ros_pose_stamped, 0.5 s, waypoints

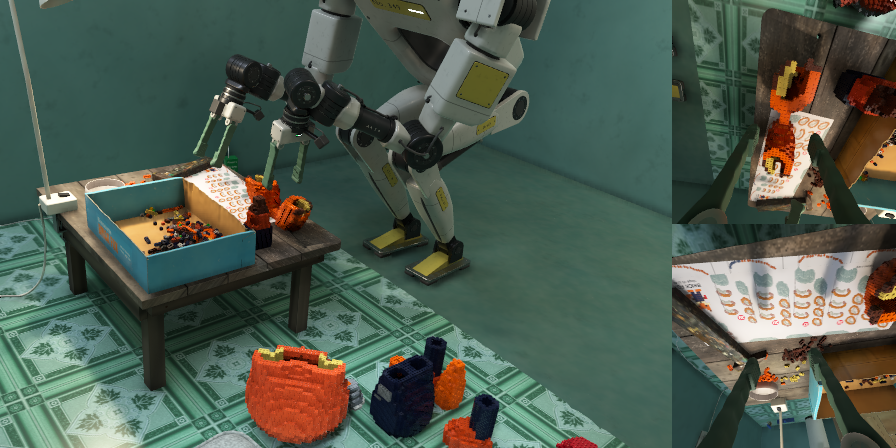R 662 -230 390, 43 0 -91, 0 100 0, 76. L 596 23 404, 1 -20 -98, 100 1 1, 76. Camera 1496 1226 1017, -61 -67 -43, -77 64 9
right_pose: {position: {x: 0.6617, y: -0.2299, z: 0.3903}, orientation: {x: -0.002, y: 0.976, z: -0.001, w: 0.218}}
right_gripper: {position: 0.0760}
left_pose: {position: {x: 0.5956, y: 0.0226, z: 0.4040}, orientation: {x: 0.701, y: 0.706, z: -0.070, w: 0.075}}
left_gripper: {position: 0.0762}

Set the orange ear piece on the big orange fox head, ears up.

right_pose: {position: {x: 0.6618, y: -0.2300, z: 0.3901}, orientation: {x: -0.001, y: 0.976, z: -0.001, w: 0.218}}
left_pose: {position: {x: 0.5962, y: 0.0130, z: 0.4040}, orientation: {x: 0.702, y: 0.705, z: -0.071, w: 0.077}}
